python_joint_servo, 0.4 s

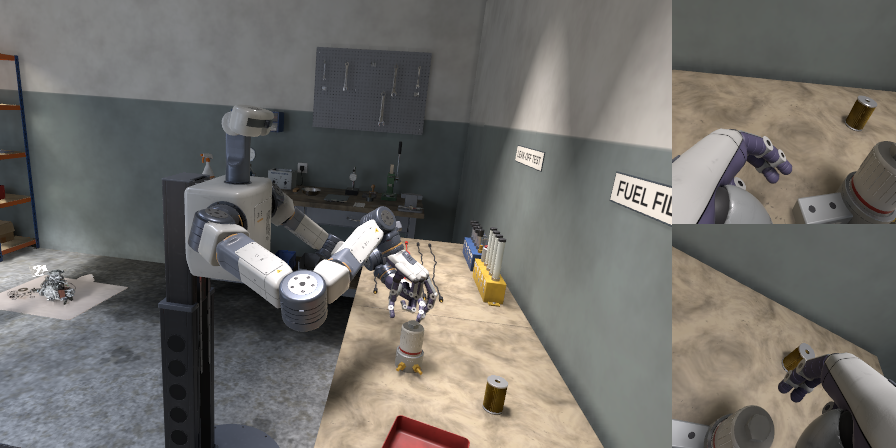R joints 75 35 -64 108 45 -105 76, 582 -153 1063, 0 0 -100, 95 -32 1, 76, tips 15 1 125, 23 92 126, 6 92 125, -10 40 66, -21 39 60. L joints 43 31 -54 105 38 -47 80, 581 -24 960, 2 -77 -64, -100 -3 0, 62, tips 15 -8 124, 24 -85 126, 6 -85 125, -10 -40 66, -21 -39 60. Torso joints 714. Base. Camera 515 -1205 1531, -13 96 -26, 99 15 7
right.servo_j([1.313, 0.614, -1.113, 1.888, 0.781, -1.830, 1.321])
right.gripper.move(0.076)
right.move_thumb(0.015, 0.001, 0.125)
right.move_index(0.023, 0.092, 0.126)
right.move_middle(0.006, 0.092, 0.125)
right.move_ring(-0.010, 0.040, 0.066)
right.move_little(-0.021, 0.039, 0.060)
left.servo_j([0.759, 0.533, -0.949, 1.826, 0.669, -0.821, 1.397])
left.gripper.move(0.062)
left.move_thumb(0.015, -0.008, 0.124)
left.move_index(0.024, -0.085, 0.126)
left.move_middle(0.006, -0.085, 0.125)
left.move_ring(-0.010, -0.040, 0.066)
left.move_little(-0.021, -0.039, 0.060)
torso.move(0.714)
base.move(0.000, 0.000, 0.000)

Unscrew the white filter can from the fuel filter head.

right.servo_j([1.309, 0.616, -1.114, 1.889, 0.778, -1.825, 1.321])
right.move_ring(-0.010, 0.040, 0.065)
right.move_little(-0.021, 0.040, 0.060)
left.servo_j([0.741, 0.517, -0.961, 1.795, 0.658, -0.788, 1.378])
left.move_middle(0.006, -0.086, 0.125)
left.move_ring(-0.010, -0.040, 0.067)
left.move_little(-0.021, -0.040, 0.060)
